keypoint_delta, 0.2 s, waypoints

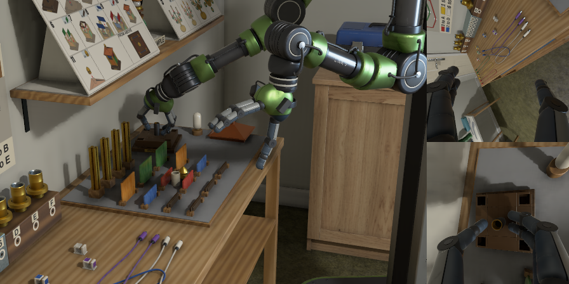R -183 719 1927, -14 90 41, 98 18 -6, 34, tips 0 -26 145, 12 25 147, -12 25 146. L 53 511 1269, -64 71 -31, 64 71 31, 126, tips 0 75 145, 12 -74 147, -12 -74 147. Base. Camera 790, 0 37 93, 100 0 0

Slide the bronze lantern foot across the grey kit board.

R501501501505502499496500499t500504500i500496500m500496500 L501500500 B500500500
